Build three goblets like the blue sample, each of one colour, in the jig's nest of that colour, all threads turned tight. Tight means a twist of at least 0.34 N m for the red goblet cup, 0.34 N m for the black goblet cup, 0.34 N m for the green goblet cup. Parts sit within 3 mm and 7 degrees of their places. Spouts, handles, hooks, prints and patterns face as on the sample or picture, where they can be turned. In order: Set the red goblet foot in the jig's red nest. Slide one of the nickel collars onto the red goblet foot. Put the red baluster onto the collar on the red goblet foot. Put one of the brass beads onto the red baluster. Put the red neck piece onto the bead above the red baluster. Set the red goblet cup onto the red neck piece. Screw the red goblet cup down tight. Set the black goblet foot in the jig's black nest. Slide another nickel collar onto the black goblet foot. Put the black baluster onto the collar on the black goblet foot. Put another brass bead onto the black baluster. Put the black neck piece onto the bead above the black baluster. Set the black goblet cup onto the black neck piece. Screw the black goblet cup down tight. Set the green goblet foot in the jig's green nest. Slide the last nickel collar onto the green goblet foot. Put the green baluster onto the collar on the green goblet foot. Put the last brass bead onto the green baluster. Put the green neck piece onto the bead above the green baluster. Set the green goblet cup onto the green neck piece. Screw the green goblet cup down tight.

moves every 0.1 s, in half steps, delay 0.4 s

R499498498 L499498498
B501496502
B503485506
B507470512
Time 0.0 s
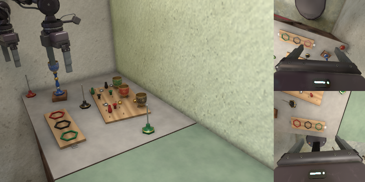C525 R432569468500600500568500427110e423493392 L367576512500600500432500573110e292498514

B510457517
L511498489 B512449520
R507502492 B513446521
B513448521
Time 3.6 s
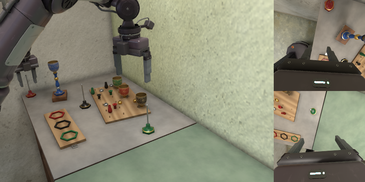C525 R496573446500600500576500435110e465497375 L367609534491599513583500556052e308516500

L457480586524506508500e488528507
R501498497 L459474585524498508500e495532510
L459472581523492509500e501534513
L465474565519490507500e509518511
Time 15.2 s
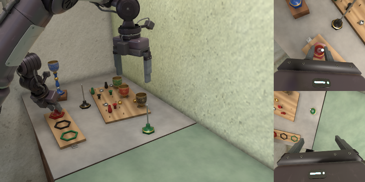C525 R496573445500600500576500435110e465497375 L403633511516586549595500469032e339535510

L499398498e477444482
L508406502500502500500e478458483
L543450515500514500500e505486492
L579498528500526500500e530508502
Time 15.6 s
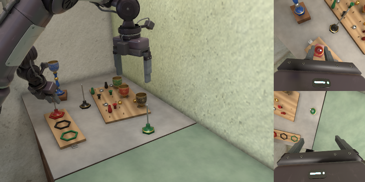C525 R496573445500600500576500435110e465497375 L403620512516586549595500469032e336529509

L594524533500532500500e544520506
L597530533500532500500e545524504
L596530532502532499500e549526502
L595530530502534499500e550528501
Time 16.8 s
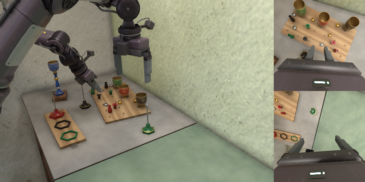C525 R496573445500600500576500435110e465497375 L452619529539586533564500423032e354530505

hold
hold
L498518497
L496536498
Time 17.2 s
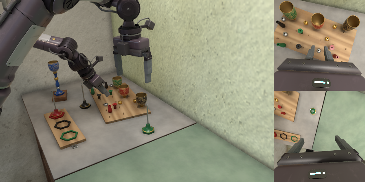C525 R496573445500600500576500435110e465497374 L459626531542586530558500419032e360536504

L496544498
L497540499500500500500
L497534499
L497524499
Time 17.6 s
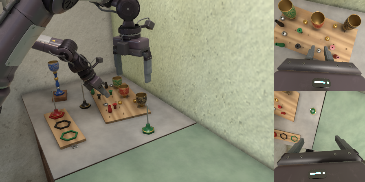C525 R496573445500600500576500435110e465497375 L459629530542586530558500419032e360537504

L496512498
L497502499
hold
hold
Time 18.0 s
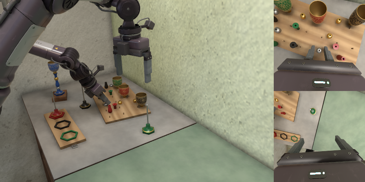C525 R496573445500600500576500435110e465497375 L459637530542586530558500419032e362542504

L497498499500500500483
hold
hold
hold
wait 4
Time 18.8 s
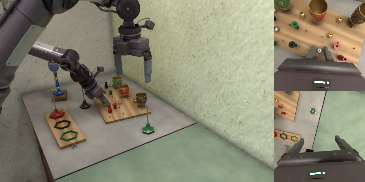C525 R496573445500600500576500435110e465497375 L458638530542586530558500419032e362543504

L498478497
L495454496
L480434494
L461428487500498500500
L439436479500494500500e451454509
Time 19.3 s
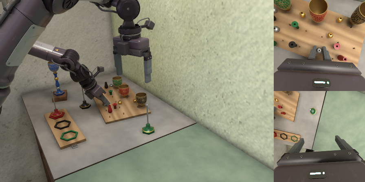C525 R496573445500600500576500435110e465497375 L458638530542586530558500419021e362543504

L421452472500492500500
L414462469500492500500
L413464467498492501500
L411464468498492501500
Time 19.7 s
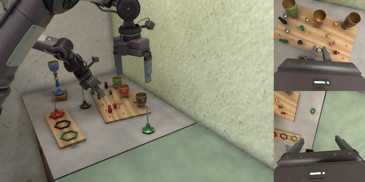C525 R496573445500600500576500435110e465497374 L453624528542585531559500420021e356536506

L411464468498492501500
L413462467501492502500e433480495
L414462469501492502500e433482491
L414464469498492501500e430490490
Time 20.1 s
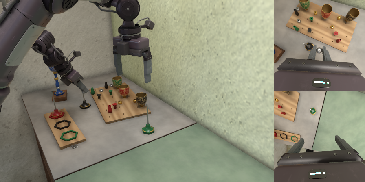C525 R496573445500600500576500435110e465497375 L434615521540585533564500423021e340528508

L420470470498492501500e434496489
L441486478
L463504486500496500500
L481508493
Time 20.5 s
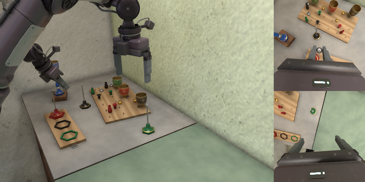C525 R496573445500600500576500435110e465497375 L418608516538585536568500427021e323524507

hold
hold
hold
L499502498
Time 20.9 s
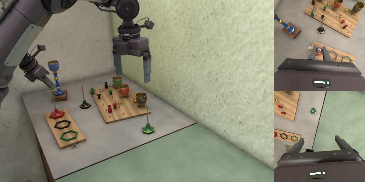C525 R496573445500600500576500435110e465497375 L404605511537585537571500430021e311524505

L500504500
L500508500
L501510497
L501514497
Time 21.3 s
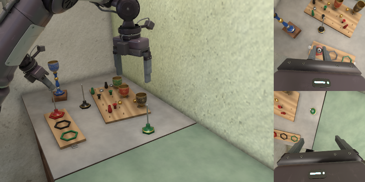C525 R496573445500600500576500435110e465497375 L404605511536585537571500430021e310525505

L499518498
L497526499
L499536498500500500500
L499550498
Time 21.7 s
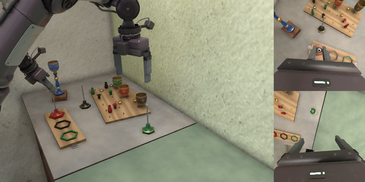C525 R496573445500600500576500435110e465497375 L404607511536586537571500430021e311526506

L499560498
L499560498
L498554497e514534510
L498540497e510530508
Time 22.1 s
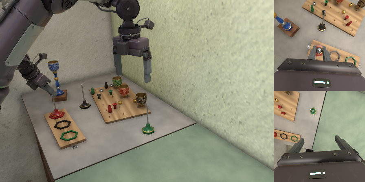C525 R496573445500600500576500435110e465497375 L404615511536586537571500430021e313528507

L499524498e508518505
L499510498e504508502
hold
hold
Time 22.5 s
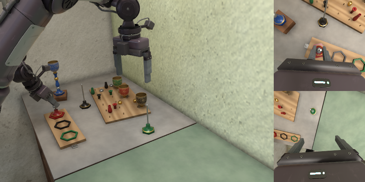C525 R496573445500600500576500435110e465497375 L404628511536586537571500430021e315535510

hold
L497500499500500500511
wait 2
L499500498
hold
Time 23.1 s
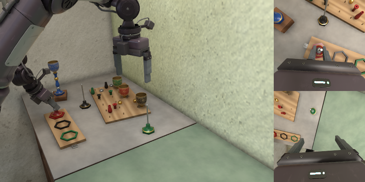C525 R496573445500600500576500435110e465497375 L404630511536586537571500430021e316537510

hold
hold
hold
L499474498
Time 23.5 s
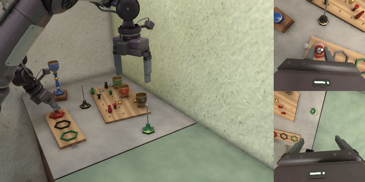C525 R496573445500600500576500435110e465497375 L404630511536586537571500430032e316537510

L499448498
L501424497
L501408497
L511408498500502500500
L528422499501504502500e519460493
L559464500501508502500e559468500
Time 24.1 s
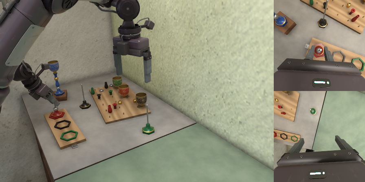C525 R496573445500600500576500435110e465497375 L404623511536586537571500430032e314535509

L590504500500512500500e585486508
L602524500500514500500e592500508
L602524500500514500500e592506503
L599524499500514500500e593512498
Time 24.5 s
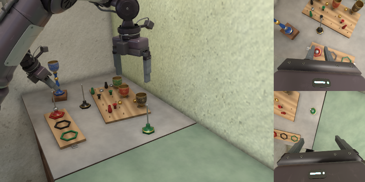C525 R496573445500600500576500435110e465497375 L407606511537585536570500429032e313528507

L599524499501514497500e588516494
L599524499501516497500
L600524501500516500500
L597528500500514500500
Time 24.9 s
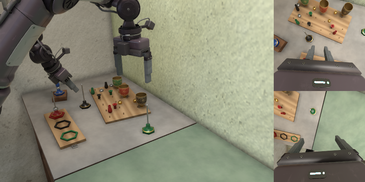C525 R496573445500600500576500435110e465497375 L431610511540586532562500421032e333526508

L590530500501512497500
L559536500501508497500
L529536501502506499500
L508522502
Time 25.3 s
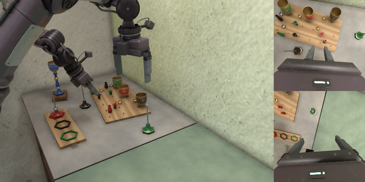C525 R496573445500600500576500435110e465497375 L454615511543586527553500415032e352530506

hold
hold
hold
hold
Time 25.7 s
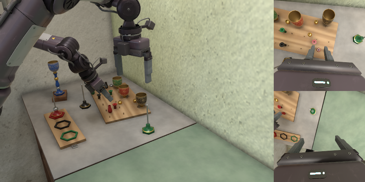C525 R496573445500600500576500435110e465497374 L465623511545586525548500412032e364536502

hold
L497520499
L497540499
L497550499
L498548501
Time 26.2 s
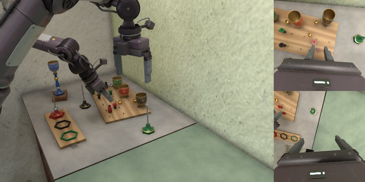C525 R496573445500600500576500435110e465497375 L465623512545586525547500412032e364536502

L497540499
L497526499
L497512499
hold
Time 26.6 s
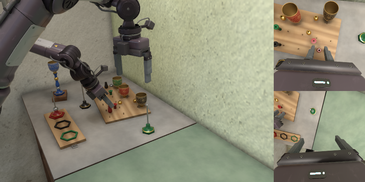C525 R496573445500600500576500435110e465497375 L465632512545586525547500412032e366540502

hold
hold
hold
hold
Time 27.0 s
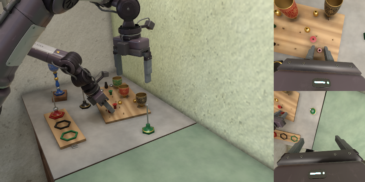C525 R496573445500600500576500435110e465497375 L466638512545586525547500412032e367544502

hold
hold
L497498499500500500483
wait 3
L497498499
hold
hold
L497498499500500500495
hold
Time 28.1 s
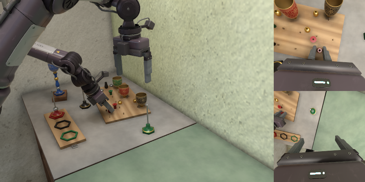C525 R496573445500600500576500435110e465497375 L466638512545586525547500412019e367544502

hold
L497476499e501486497
L493452500e493470500
L476432499
L454426498
L430438497
L411454497
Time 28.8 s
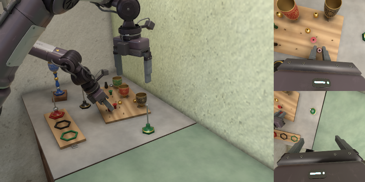C525 R496573445500600500576500435110e465497375 L466634512545586525547500412019e367543502

L404462497
L404462497
L404462497e408480508
L404462497e408482501
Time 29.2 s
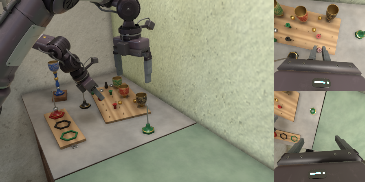C525 R496573445500600500576500435110e465496374 L454620511545586525547501412019e356534505

L404464497e404490497
L404464497e400500492
L406464498e399506486
L411468497
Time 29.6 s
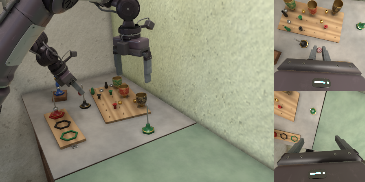C525 R496573445500600500576500435110e465496375 L433612511546586525547500412019e335528509

L431486496
L458504498
L480508498
hold
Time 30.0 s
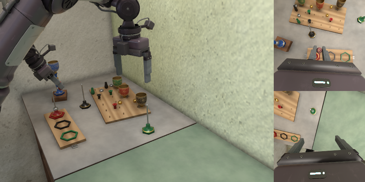C525 R496573445500600500576500435110e465497375 L412604511546585525547500412019e312528507

hold
hold
hold
hold
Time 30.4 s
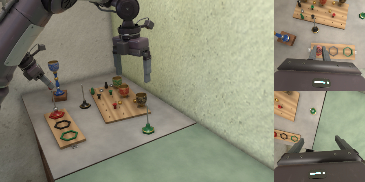C525 R496573445500600500576500435110e465497375 L404604510545586525547500412019e301531504

hold
L501500497
hold
hold
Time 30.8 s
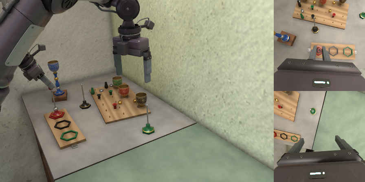C525 R496573445500600500576500435110e465497375 L404604510545586525547500412019e301531504

hold
L501500497
L501504497
L499506498
L499510498
L498514497
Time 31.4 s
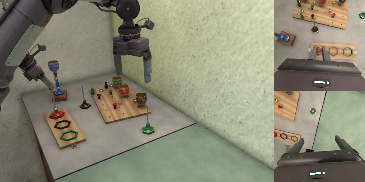C525 R496573445500600500576500435110e465497375 L404604510545586525547500412019e301531504

L498518497
L499532498
L499548498
L499562498
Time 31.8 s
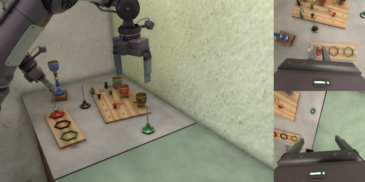C525 R496573445500600500576500435110e465497375 L404606510545586524547500412019e301532505

L499566498
L499554498
L499536498
L498516497e502516503
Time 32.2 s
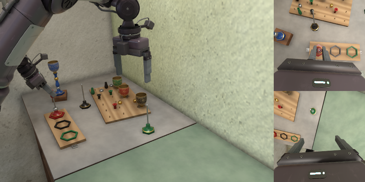C525 R496573445500600500576500435110e465497375 L404614510545586524547500412019e302535506

hold
hold
hold
L499500498500500500513
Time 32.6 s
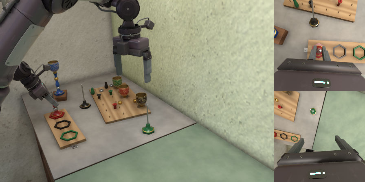C525 R496573445500600500576500435110e465497375 L405626510545586525547500412019e304539507

hold
hold
hold
hold
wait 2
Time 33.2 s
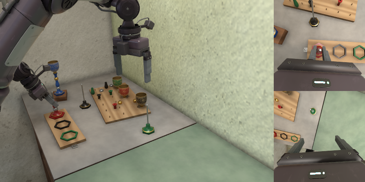C525 R496573445500600500576500435110e465497375 L404626510545586525547500412019e304541507

hold
L499476498
L499450498
L501424497
L504410500
L522424505e519464500
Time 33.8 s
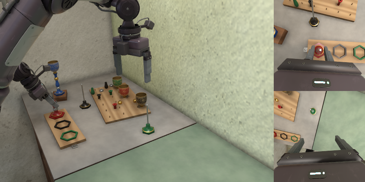C525 R496573445500600500576500435110e465497375 L404627510545586525547500412032e304541508

L545448512e548462508
L572482521500502500500e576474516
L589510524e592484518
L594522526500502500500
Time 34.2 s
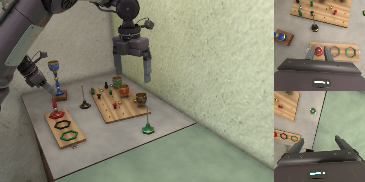C525 R496573445500600500576500435110e465497375 L405612510546586525547500412032e301536506

L594524526
L594522526502502499500
L594522526502504499500
L594522526
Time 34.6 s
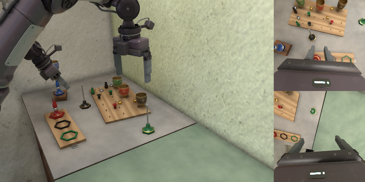C525 R496573445500600500576500435110e465497375 L419607515545586524547500412032e316530508

L594522528
L594522528499502498500
L593524527e600524470
L590526526502502499500
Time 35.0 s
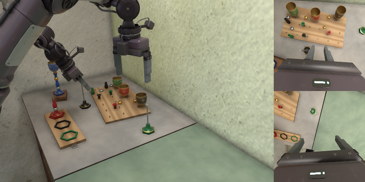C525 R496573445500600500576500435110e465497375 L441612521545586523545500411032e337531510

L583528526
L554534518502502499500
L527534509
L506522506
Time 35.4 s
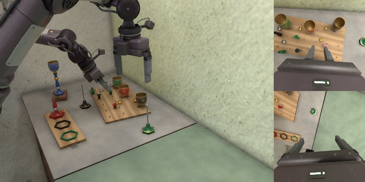C525 R496573445500600500576500435110e465497375 L465618528546586522544499410032e358536505

hold
L496500500
hold
L497502499
